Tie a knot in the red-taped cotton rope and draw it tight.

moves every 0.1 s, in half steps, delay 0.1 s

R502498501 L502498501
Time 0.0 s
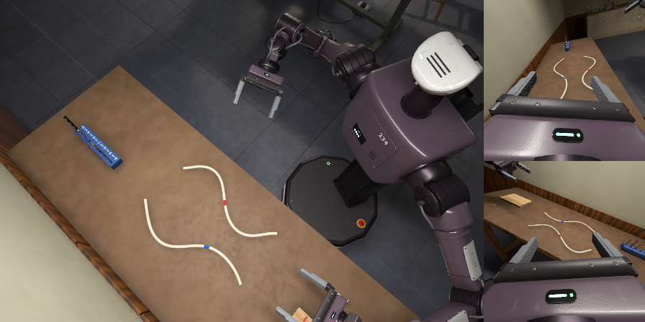C568 R506712379466530411407472525110e576741472 L527716250420519557560528575110e651724241

B501497502
B503490507
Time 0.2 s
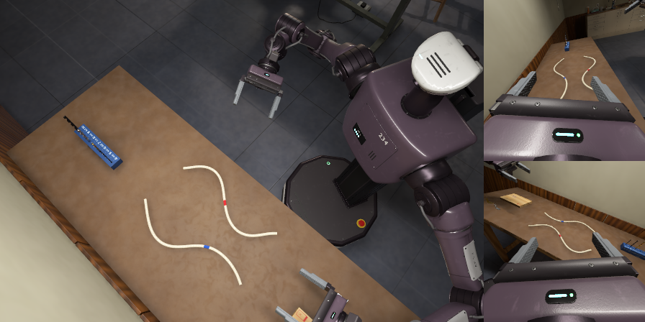C568 R506712379466530411407472525110e576740472 L527716250420519557560528575110e651724241

B506481514
R497502508 B510472520
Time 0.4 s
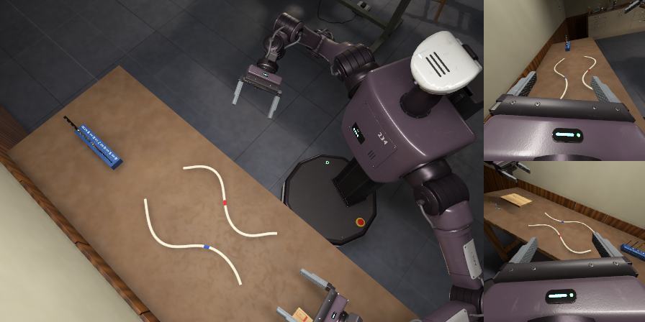C568 R504712379468530410407472524110e574740473 L528716250419519556559528576110e651724243

B513463526
B515455531
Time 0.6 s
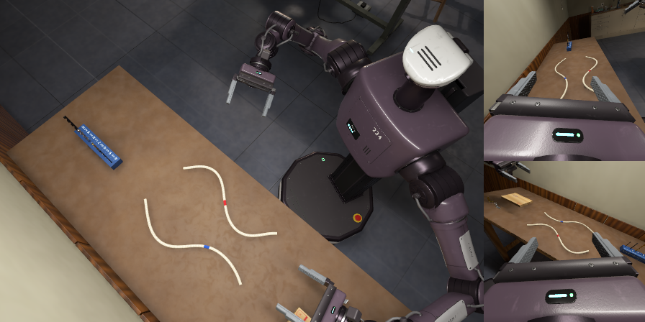C568 R499712381471530409406472521110e567740476 L527716253417519553556528578110e650724248

B518449536
B520445540
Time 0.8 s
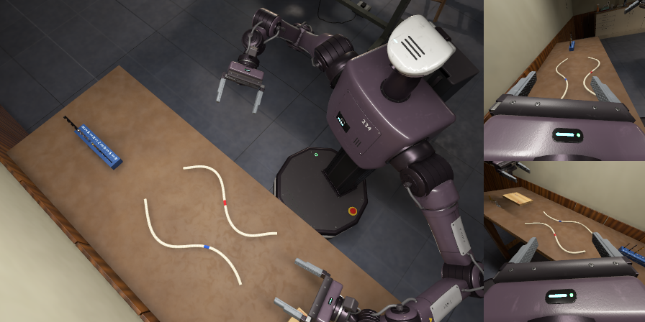C568 R491712383475530408405472516110e555741481 L525716257415519548552528581110e649724258

B522441543
B523438545
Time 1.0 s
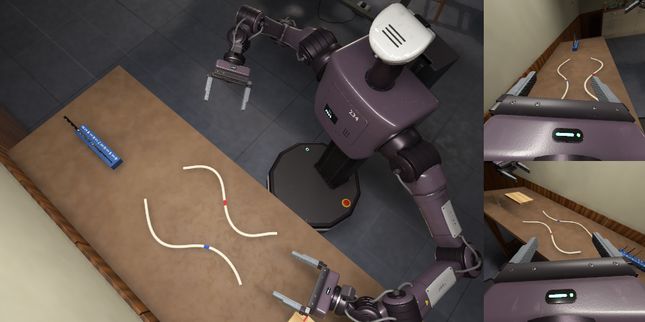C568 R481712385481530406405472510110e540740486 L523716261412519543547528584110e647724269

B523437546
B523437546
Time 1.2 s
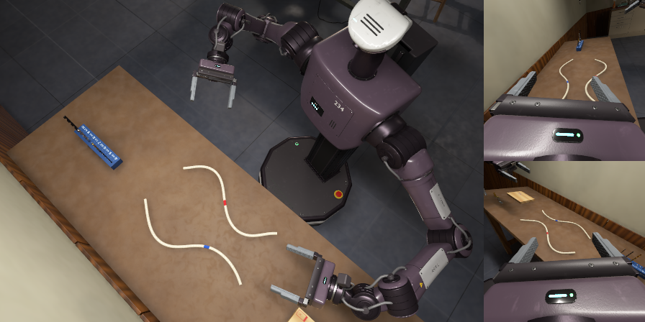C568 R470712386488530405404472503110e522740491 L521716265409519536541528587110e644724282

L502498504 B522439544
B521442541
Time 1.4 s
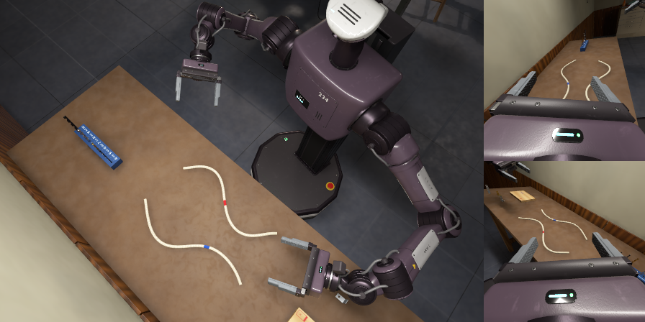C568 R459712386495530405404472496110e503740495 L518716270407519530534528590110e640724295

B519447538
B517453534
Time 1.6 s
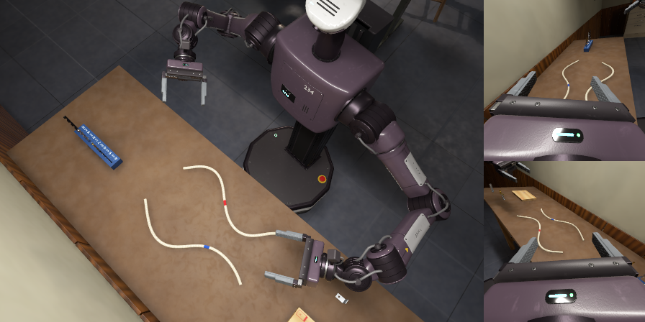C568 R449713386501530404404472490110e486740497 L516716274405519524529528591110e635724307

B514459530
B511467524
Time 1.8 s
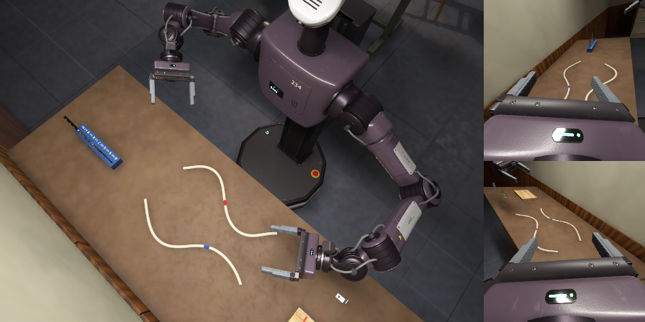C568 R441713385506530405405472486110e472740498 L513716276404519519524528593110e631724316

B508476517
B505485511
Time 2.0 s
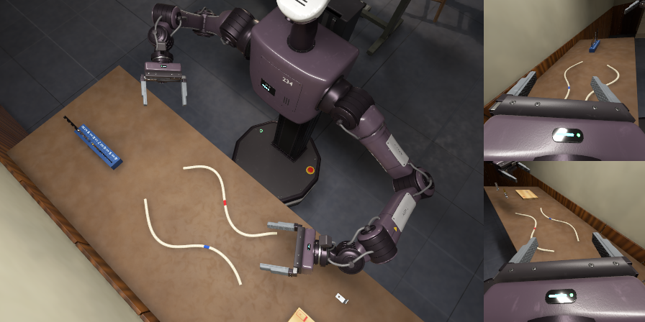C568 R436713385509530405406472482110e461741499 L512716278403519516521528594110e628724323

hold
hold
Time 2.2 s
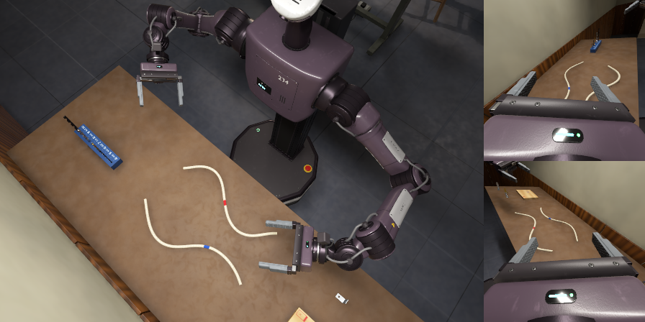C568 R434713384510530405406472481110e456741499 L511716279403519514520528594110e626724326

hold
hold
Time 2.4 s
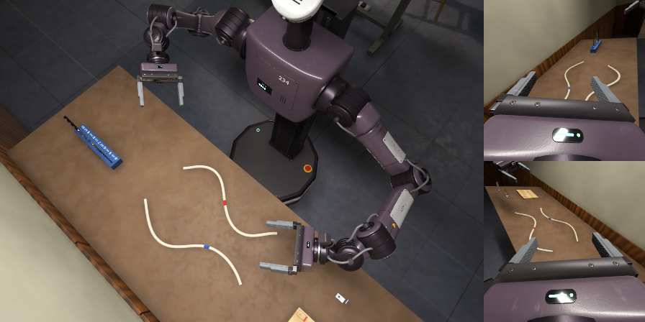C568 R435712384510530405406472481110e456741498 L512716278403519515520528594110e626725326

hold
hold
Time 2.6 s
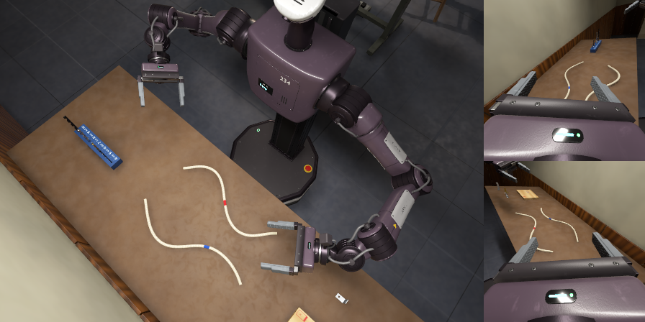C568 R435712384510530405406472481110e457741498 L512716278403519515520528594110e626724326

hold
hold
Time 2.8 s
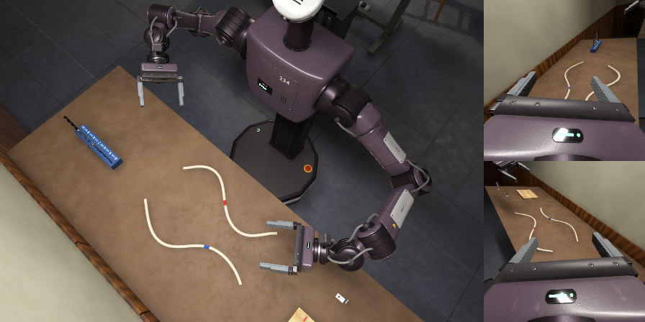C568 R435712384510530405406472481110e456741498 L512716279403519515520528594110e626724326

hold
R501496503 L501496503
R501492503e498490499 L501490503e498490499
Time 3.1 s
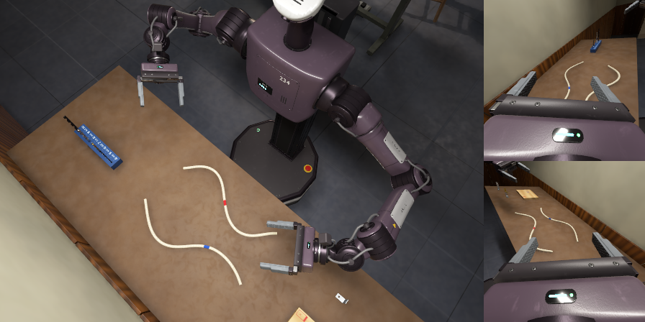C568 R435712384510530405406472481110e456741498 L512716278403519515520528594110e626724326

R501482503e500482500 L501482503e500480500
R501474503e500472500 L502474501e500472500
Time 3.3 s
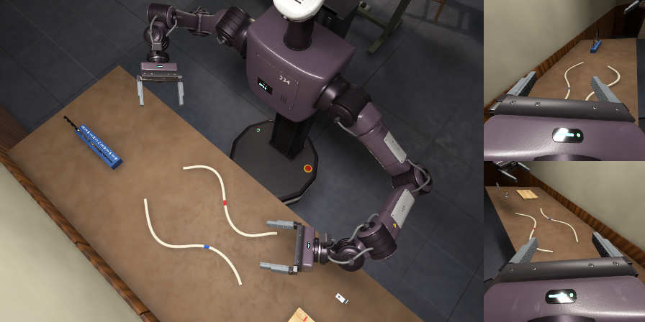C568 R435711384510530405406472481110e456740498 L512715278403519515520528594110e626724326

R501466503e499464502 L502466504e498466499
R502458501e497458501 L501458503e499458497
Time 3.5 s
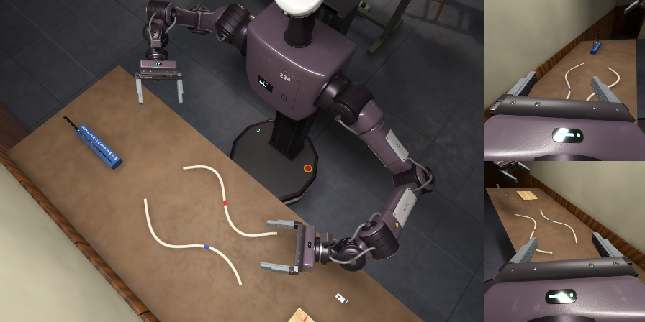C568 R435708384510530405406472481110e456737498 L512712278403519515520528594110e626721326

R502452501e494454499 L501450503e499454497
R501446503e489450498 L502444501e500452496
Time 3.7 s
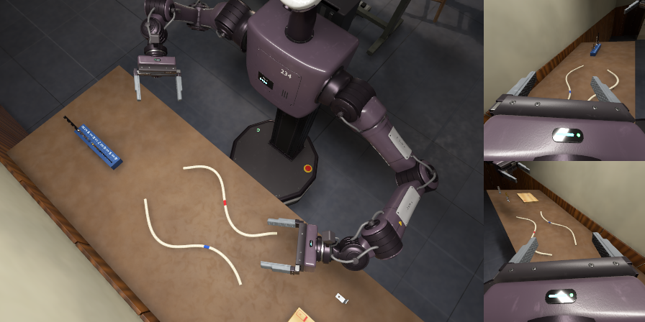C568 R435703384510530405406472481110e456732498 L512707278403519515520528594110e626716326

R501450503e493454500 L501450503e499454497
R501458503e498458499 L501458503e498458499
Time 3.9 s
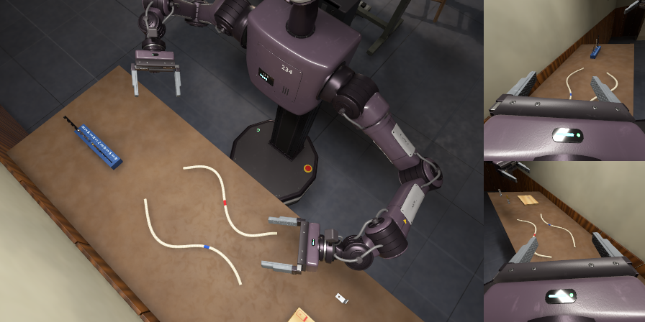C568 R435697384510530405406472481110e455727498 L512701278403519515520528594110e626711326

R501460503e502460501 L501460503e500458500
R501458503e500458500 L502458501e500458500
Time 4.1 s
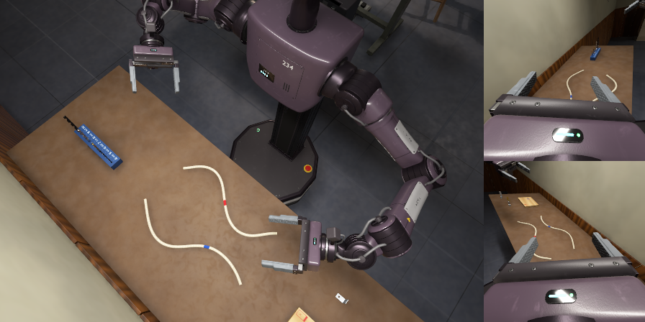C568 R435692384510530405406472481110e455723498 L512696278403519515520528594110e626707326

R501458503e497456501 L502456504e500456500
R501456503e497456501 L502456504e499456497
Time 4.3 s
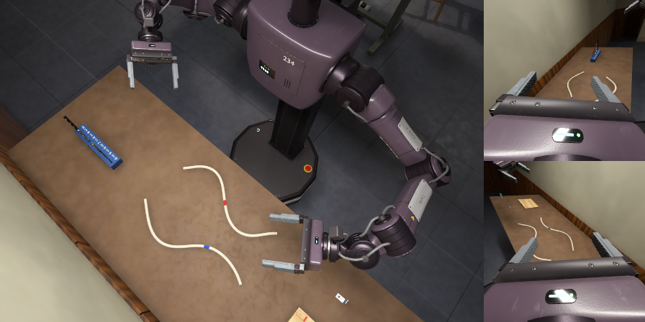C568 R435688384510530405406472481110e455718498 L512692278403519515520528594110e626702326

R502458504e500458500 L501458503e498458499
R503458502e500458500 L501456503e498456499
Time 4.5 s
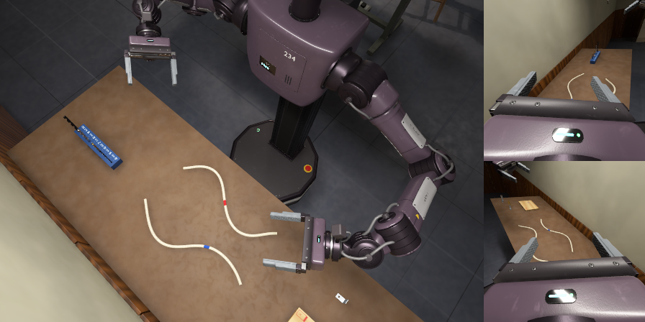C568 R435683384510530405406472481110e455713498 L512687279403519515520528594110e626697326

R502456501e497456501 L501454503e499456497
R501458503e497456501 L501458503e499458497
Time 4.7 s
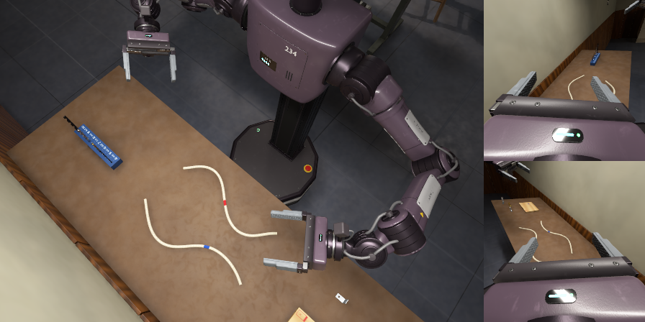C568 R435678384510530405406472481110e455709498 L512682278403519515520528594110e626693326

R501460503e500460500 L502462501e500458500
R501460503e500458500 L503458502e500458500
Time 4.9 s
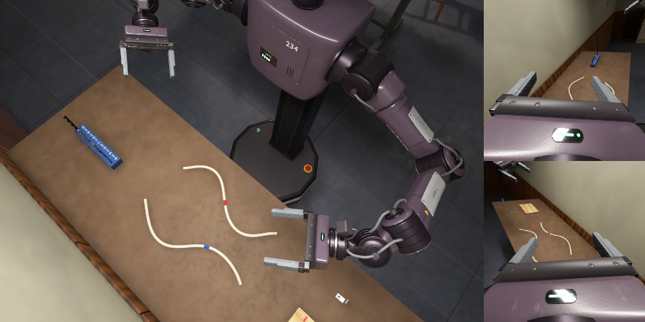C568 R435674384510530405406472481110e455704498 L512678278403519515520528594110e626688325

R501456503e497456501 L502456504e501456498
R501460503e498458499 L501458503e499458497
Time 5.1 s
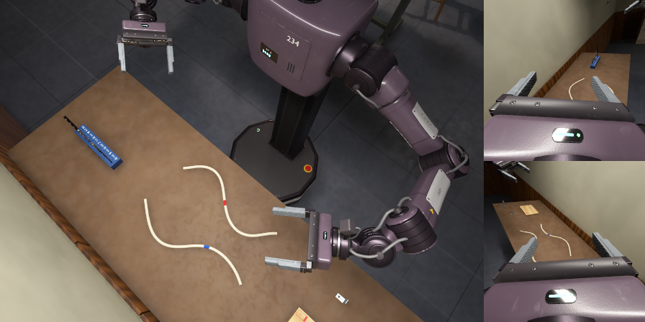C568 R435669384510530405406472481110e455700498 L512673278403519515520528594110e626684326

R501460503e498460499 L501460503e498458499
R501460503e500458500 L501460503e500458500
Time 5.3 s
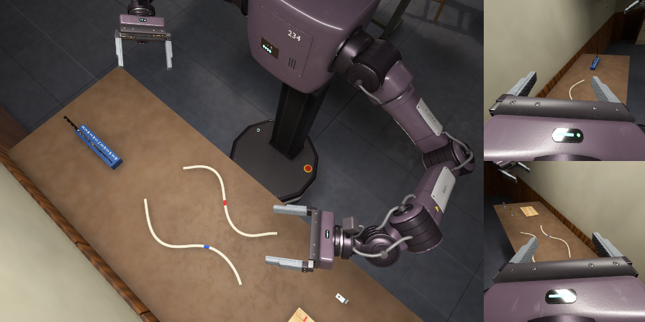C568 R435665384510530405406472481110e455695498 L512669278403519515520528594110e626679326

R501456503e497456501 L502456504e500456500
R502456504e497456501 L502456504e499456497
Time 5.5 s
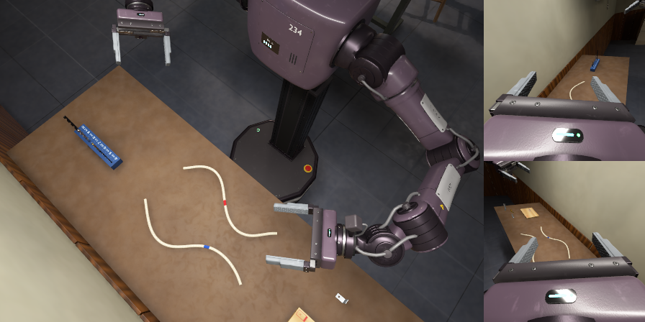C568 R435661384510530405406472481110e455691498 L512664278403519515520528594110e626675326

R502458504e497458501 L501458503e499458497
R501462503e498460499 L501460503e499460497
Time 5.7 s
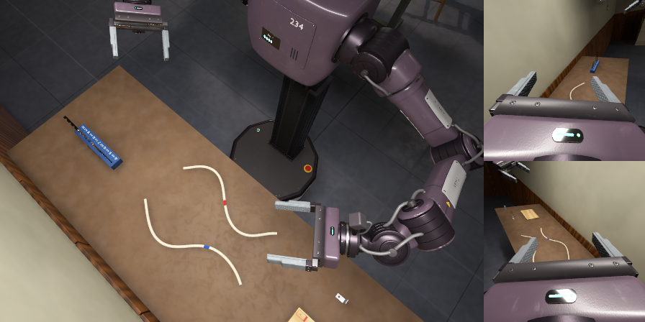C568 R435656384510530405406472481110e455686498 L512660278403519515520528594110e626670326

R501462503e500460500 L501460503e498460499
R501460503e500460500 L501460503e498460499
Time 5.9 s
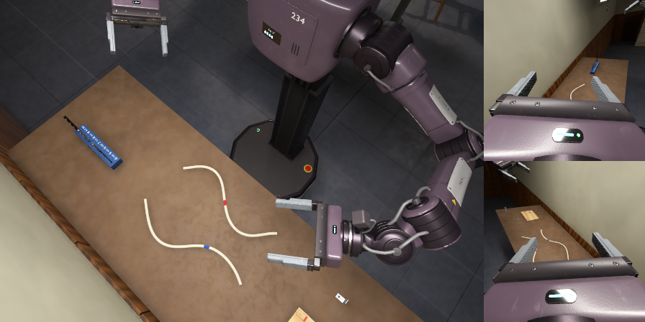C568 R435652384510530405406472481110e455682498 L512655278403519515520528594110e626666326

R501464503e502460501 L502464504e500460500
R501470503e506464501 L502470504e501462503
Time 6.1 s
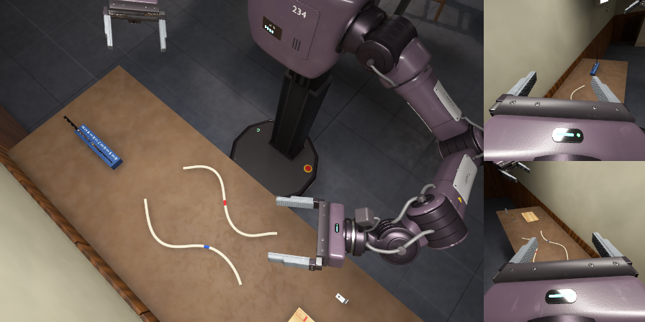C568 R435647384510530405406472481110e455677498 L512651278403519515520528594110e626661326

R502478504e504474500 L502478504e500472500
R503488502e500486500 L501488503
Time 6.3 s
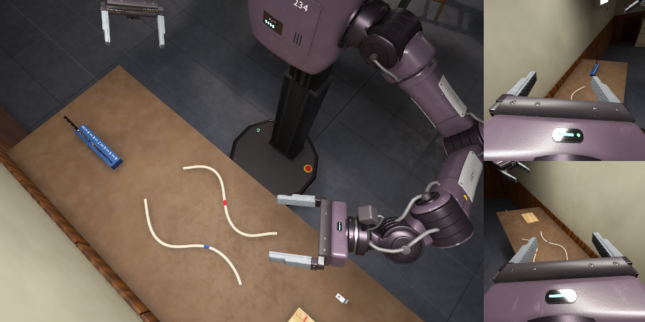C568 R434644384510530405406472481110e456673498 L512648278403519515520528594110e626657326

hold
hold
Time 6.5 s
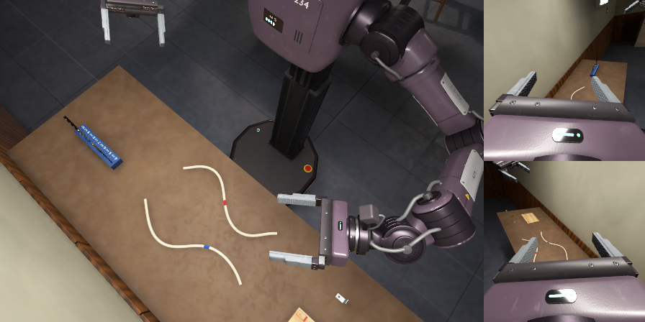C568 R435644384510530405406472481110e457672498 L512648279403519515520528594110e626656326

hold
hold
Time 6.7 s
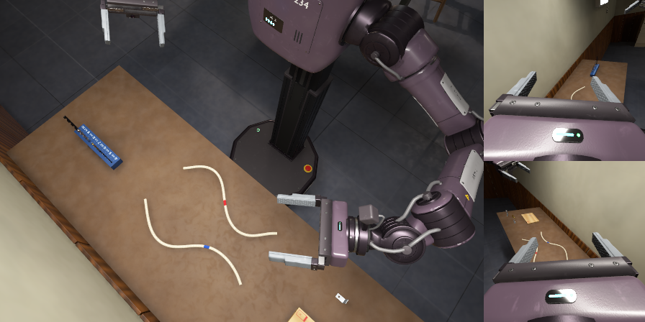C568 R435644384510530405406472481110e457672498 L512648278403519515520528594110e626656326

hold
R505542491506490499460 L506542509501498494460
R509588477509480496460 L509586515503494488460
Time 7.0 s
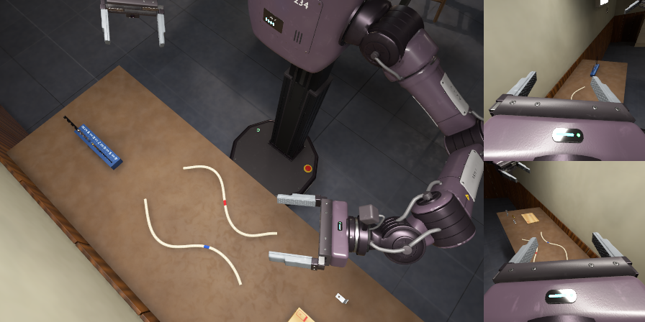C568 R435644384510530405406472481110e457672498 L512647278403519515520528594110e626656326

R512604472511476497460 L509600515504494486460
R512604472511476497500 L508598514504494486500
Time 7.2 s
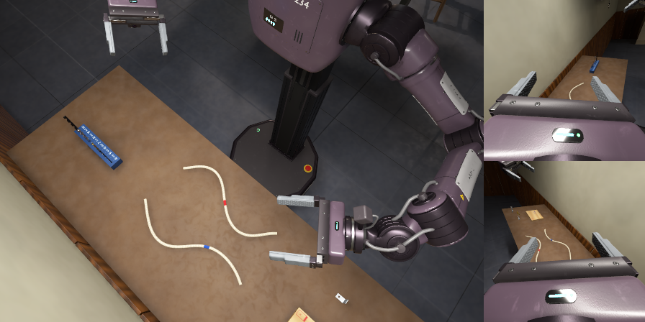C568 R436653381518533407407474473109e456671499 L513657280404523513519526595110e627658329

R512604472513476498466 L508598514502494485463
R511602474513476498500 L509598515504494486500
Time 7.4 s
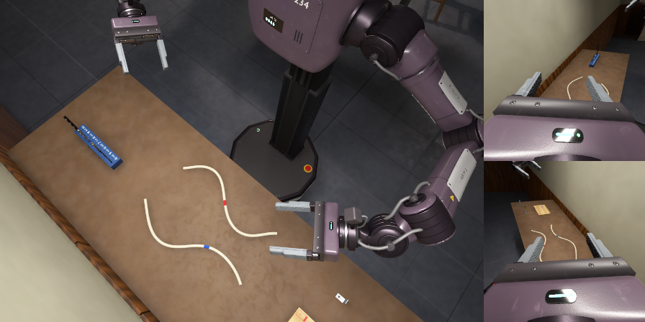C568 R437665378527536411410476463080e454668500 L513668281405528511518524595083e628660331

R513602475513478498500 L509598515504492486500
R513602475513478498500 L509598515504492486500e501518517
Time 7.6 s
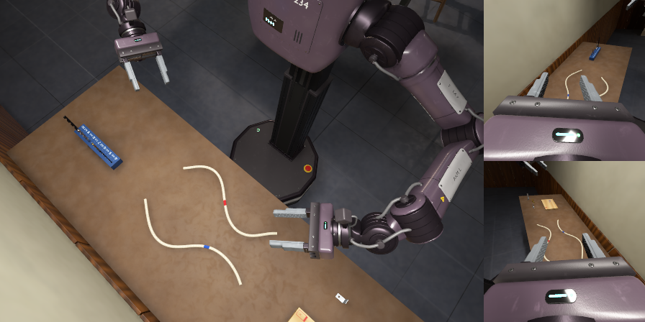C568 R438677374535540416414479454066e448664498 L514679282406533510517521596060e629661334

R511602474512478500500e448494447 L511600516507494485500e499518513
R509602475513478501500e460524431 L510598514507494485500
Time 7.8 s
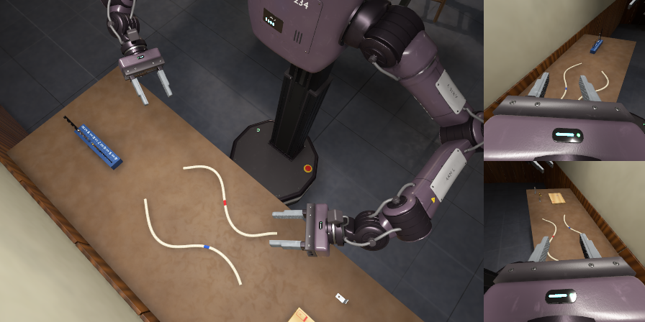C568 R440688371543544421418482445060e442660495 L515690284408538507515519597060e630663336

R511602474513478501500e472542419 L509596512504492486500
R512602472512478503500 L510598514506492487500
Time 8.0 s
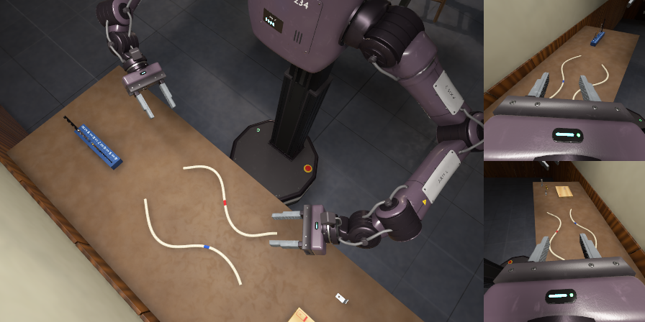C568 R441700368549548427423485438060e437662488 L516702285410543506514516598060e630665337

R515600472512478503500 L511598516506492487500
R516598474512478503500 L509596515506492487500
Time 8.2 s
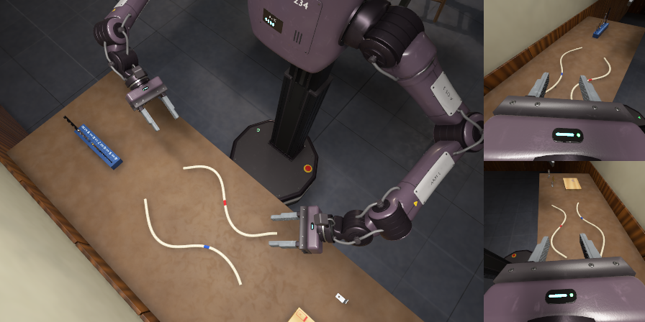C568 R442711365555551434429487431060e435667479 L517713286412547504512513598060e629667338

R514586478512482503500e481510417 L509582512506492487500
R513572480511484502500e471484428 L508570510506492490500
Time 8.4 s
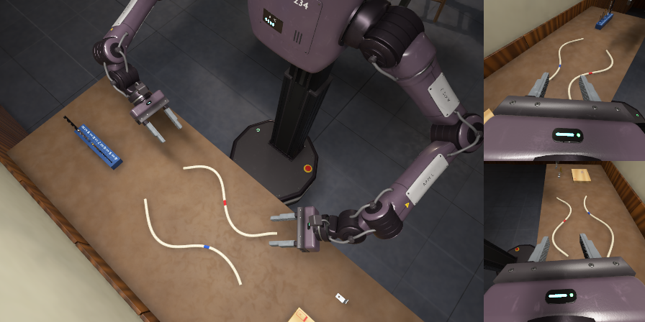C568 R443723362560554441435490425060e433671469 L518724288414551503510510599060e628669339

R509566482508486503500e468468431 L507566511505494491500
R508572484508486503500e470464423 L507568511504494490500
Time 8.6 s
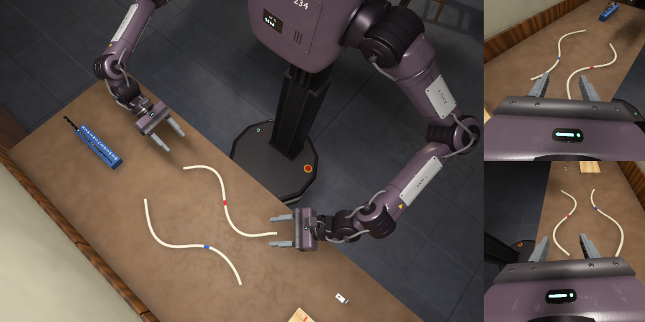C568 R445731359563557447440493420060e430669461 L519732289416555502507507599060e627671340

R509578485510484504500e479468409 L507572511504494490500
R512584481511484505500e494478393 L507578511506492490500
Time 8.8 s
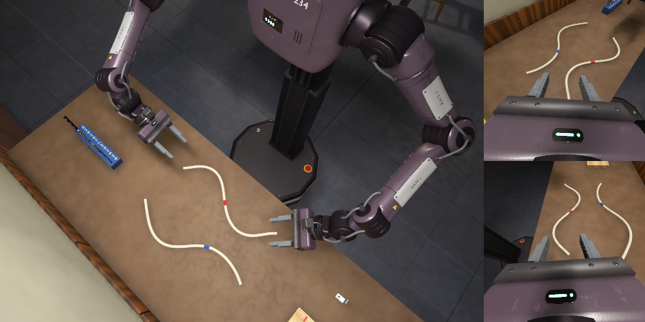C568 R445739356566558453445495417060e427665453 L519740290418558501505506600060e625673340

R514594478510482506500e512490374 L509588512507490488500
R509580482510484506500e526500386 L508576510506492490500e478516494
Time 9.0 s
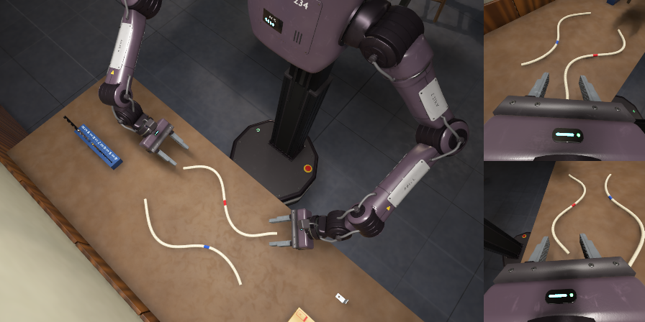C568 R446748354568561459450498413060e426663441 L520748291421561500502503600060e623676341

R503538492506492506500 L506538506e488502488
R501508503501498503500
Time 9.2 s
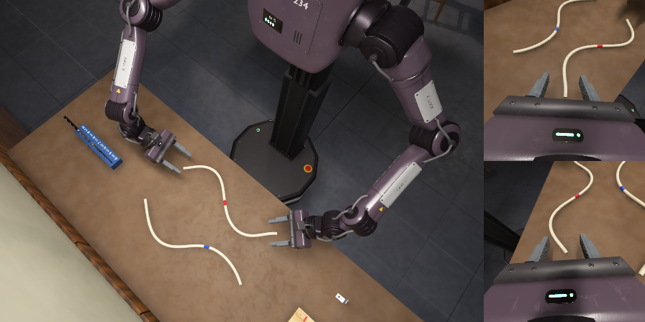C568 R447757351569563466456500410060e429663428 L521758292423564500499500600060e621678341

hold
hold
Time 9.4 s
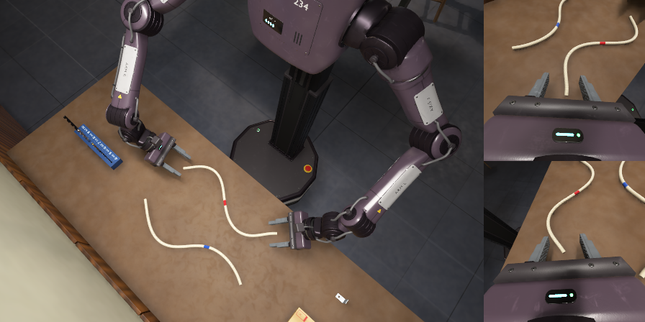C568 R447759351569564467457500410060e429663427 L521759291423564499499500600060e621677340

hold
hold
